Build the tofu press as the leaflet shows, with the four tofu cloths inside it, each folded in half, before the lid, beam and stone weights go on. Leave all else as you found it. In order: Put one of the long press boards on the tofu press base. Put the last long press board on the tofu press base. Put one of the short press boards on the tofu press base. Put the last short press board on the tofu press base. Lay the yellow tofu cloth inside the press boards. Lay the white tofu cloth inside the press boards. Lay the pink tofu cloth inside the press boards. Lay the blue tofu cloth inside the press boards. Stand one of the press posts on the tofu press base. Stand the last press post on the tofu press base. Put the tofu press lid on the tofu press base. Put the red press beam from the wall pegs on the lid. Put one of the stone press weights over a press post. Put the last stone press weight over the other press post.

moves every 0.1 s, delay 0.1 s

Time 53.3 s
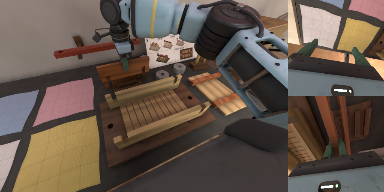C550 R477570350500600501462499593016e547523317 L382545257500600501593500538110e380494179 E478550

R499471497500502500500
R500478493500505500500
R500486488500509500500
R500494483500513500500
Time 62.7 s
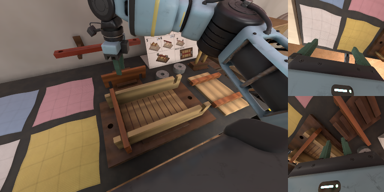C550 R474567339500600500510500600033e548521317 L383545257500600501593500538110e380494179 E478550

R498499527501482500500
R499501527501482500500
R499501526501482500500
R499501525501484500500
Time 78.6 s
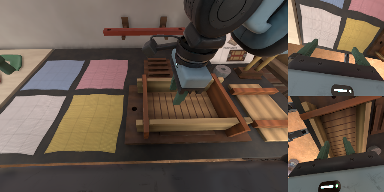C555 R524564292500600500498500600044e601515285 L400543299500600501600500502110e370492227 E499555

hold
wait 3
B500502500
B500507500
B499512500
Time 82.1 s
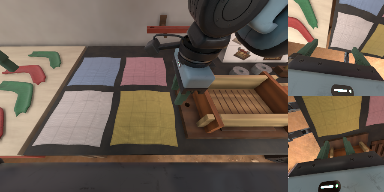C555 R525564292500600500500500600044e601515284 L401543299501600501600499501110e370492229 E500555

L494500496502499497500e495505491
L493501496502500496500e494506490
L493502495501500496500e493508489
L493502494501500495500e493509488
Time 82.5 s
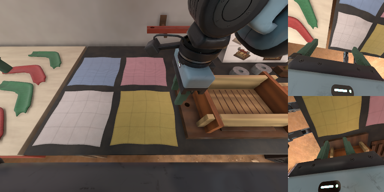C555 R525564292500600501500499600044e601515284 L398544298506600503600494501110e367495225 E500555

L492502494502500494500e492512487
L492503494503500493500e491514486
L494504493503500492500e490516486
L495506494503501492500e490518487
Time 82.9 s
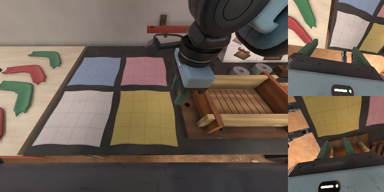C555 R525564292500600501499499600044e601515284 L395545295515599507599484501110e364500219 E500555

L497507495503502491500e490520489
L499508495503503490500e490523489
L502508496504504490500e491523491
L505509497504506490500e492524494
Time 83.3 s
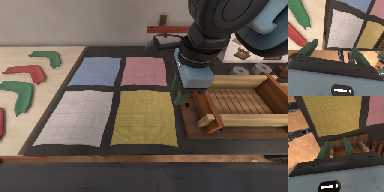C555 R525564292500600500500500600044e601515284 L394548293530595511595471496110e359509214 E500555

L508508499504507489500
L512509501505507488500
L515509502505508489500e494528504
L518509503505509490500e495529508
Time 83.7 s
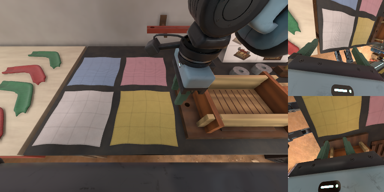C555 R525564292500600500499500600044e601515284 L398552293546587514588456484110e356520212 E500555

L521510504504511491500e496531514
L525511505504512492500e497532520
L528511507504514493500e499532524
Re500498499 L531509507504515495500e502527529
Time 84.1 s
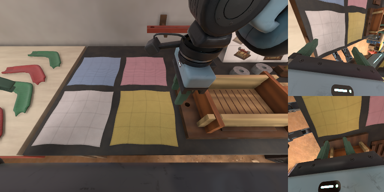C555 R525563292500600500500500600044e601515284 L408556294559580510577447466110e354533217 E500555

L535507507505516496500e505521532
L540504507505518497500e507518536
L540501506505518499500e510514539
L539500504506518501500e511508537
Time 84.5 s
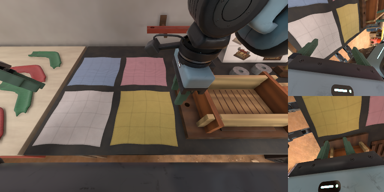C555 R525564292500600501500499600044e601515284 L424559298565576500563446445110e356544231 E500555

L540498502506518501500e513502537
L539497500506518503500e515497537
L537497499507518504500e516492535
L534496498507517505500e517488533
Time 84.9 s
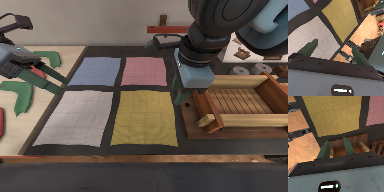C555 R525564292500600501500499600044e601514284 L441558298560579489547454424110e362545248 E500555

L532496496507517507500e519484532
L529497495507516508500e519482529
L526497495507515508500e519481526
L523498495506514509500e520478524
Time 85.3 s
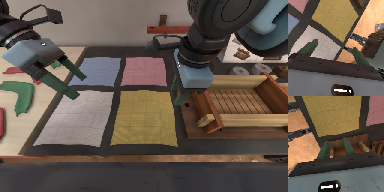C555 R525564292500600500500500600044e601514284 L455557297547587484530467410110e370539262 E500555

L520499496506513510500e520476521
L517500497507512511500e521476519
Re500500500 L514501498508511512500e521478516
L511501499508509512500e521477514
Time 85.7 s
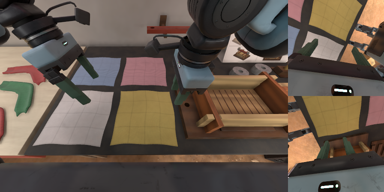C555 R525564292500600501500499600044e601515284 L463557295530594486516480403110e379530272 E500555

L508501500507508512500e520479512
L506500500506507511500e518479509
L505500500506506509500e515481506
L504500500505505508500e513485505
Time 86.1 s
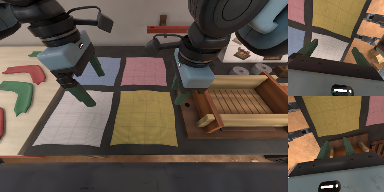C555 R525564292500600501500499600044e601515284 L467557295511599493507492401110e387520277 E500555

L503500501504504507500e511488504
L502499501504503505500
L501499501503502504500
hold
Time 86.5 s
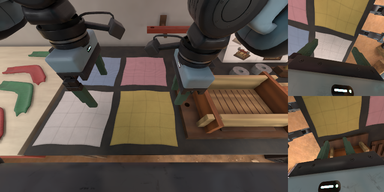C555 R525564292500600500499500600044e601515284 L468557295502600499501499400110e392514279 E500555

hold
L500500500500500500500
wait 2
R500504500 L501505500500500500494
R500508501 L503511500500500500480
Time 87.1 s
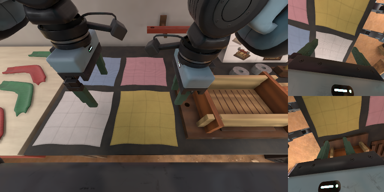C555 R525564292500600501499499600044e601515284 L468556295500600500501500400110e393514279 E500555

R501513502500501500500 L505518500e503506504
R501518502 L507525500500501500478e504507505
R501524502500501500500 L510533500
R501528503 L511537500500501500474
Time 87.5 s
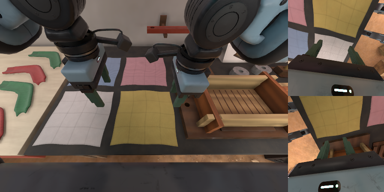C555 R525569293500600500500500600044e602517285 L470564296500600500500500400076e394516281 E500555

R501528503500501500500 L510537500500501500500
R501526502 L508534500500501500489
R501522502 L506528500
R501519502 L504523500e504510504
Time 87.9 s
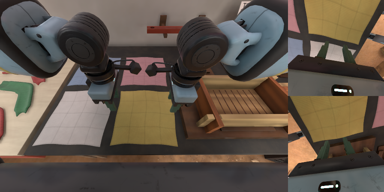C555 R525581294500600500502500600044e602524286 L474580296500600500499500400044e398524285 E500555

R500518501500501500500e500508501 L503520500e502507503
R500518500 L502519500500501500500e500508502
R500517500 L501518500
R501519500 L500520499500500500500
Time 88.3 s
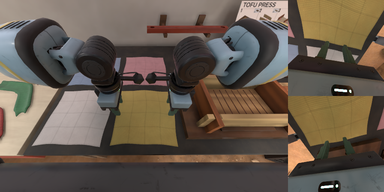C555 R525589294500600500502500600044e602528287 L476589296500600500498500400044e399528287 E500555

R500518501 L500518500
R500519500 L500518500
R500516500 L500515500
R500511500 L500512500
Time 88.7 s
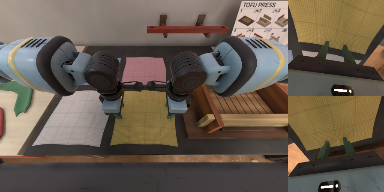C555 R526597294500600500502500600044e602533288 L476597295500600500498500400044e400533287 E500555

R500506500 L500506500
R500502500
L500500500
hold
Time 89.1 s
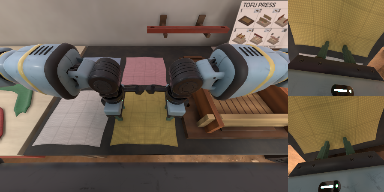C555 R526601294500600500502500600044e602535288 L476600295500600500498500400044e400535287 E500555

hold
R500502500 L500502500
R500503500 L500503500
R500504500 L500504500
R500504500 L500506500
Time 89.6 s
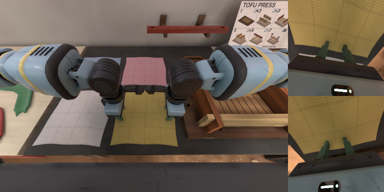C555 R526601294500600500502500600044e602535288 L476601296500600500498500400044e400535288 E500555

R500504500
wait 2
R500502500 L500503500
R500500500 L500501500
R500499499 L500500501
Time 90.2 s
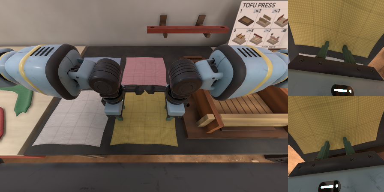C555 R526601295500600500502500600044e602535288 L476601296500600500498500400044e400535288 E500555

R500498499 L500498501
R501499498 L500499502
L500501502
R500502499 L500503501
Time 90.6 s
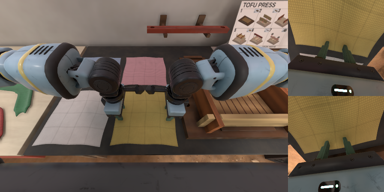C555 R526601294500600500502500600044e602535288 L476600296500600500498500400044e400535288 E500555

R500503499 L500503501
R500503500
hold
hold
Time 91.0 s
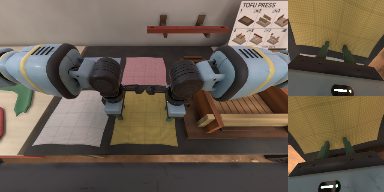C555 R526601294500600500502500600044e602535288 L476601296500600500498500400044e400535288 E500555

R500502500500500500495 L500503500500500500495
hold
L500502499500500500497
R500502501501500500497
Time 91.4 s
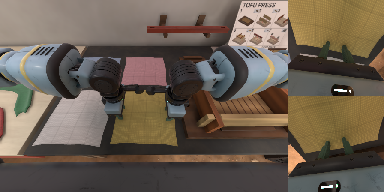C555 R526601293500600500502500600039e602535288 L476601297500600501498501400037e400535288 E500555

hold
hold
R500502501500500500496 L500503500499500500496
hold
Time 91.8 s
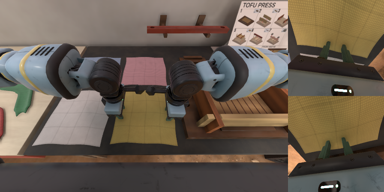C555 R526601293500600500502500600033e602535288 L476601296500600501498501400033e400535288 E500555

R500502502501500500497 L500502500500500500497
R500502502501500500493 L499502500500500500493
hold
hold
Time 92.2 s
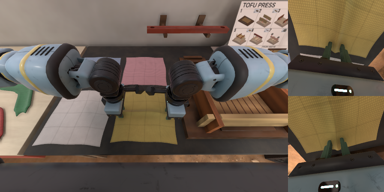C555 R526601293500600500502500600027e602535288 L476601296500600501498501400027e400535288 E500555

R501502501500500500494 L500503500499500500494
hold
R500502501501500500497 L500502500500500500497
hold
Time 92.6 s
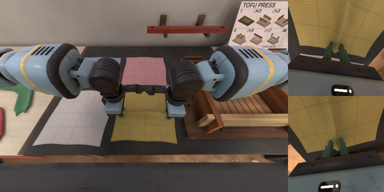C555 R526601293500600500502500600019e602536288 L476601297500600500498500400019e400535288 E500555

L499503499
R501502501500500500495 L499503499499500500495
hold
hold
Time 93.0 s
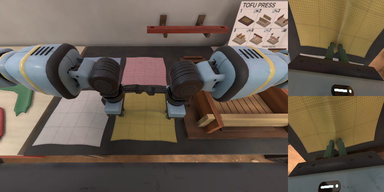C555 R526601293500600500502500600015e602536288 L476601297500600500498500400015e400535288 E500555

R501502501500500500493 L500503500500500500493
R501502501500500500493 L500503500500500500493
L499503499500500500495
hold
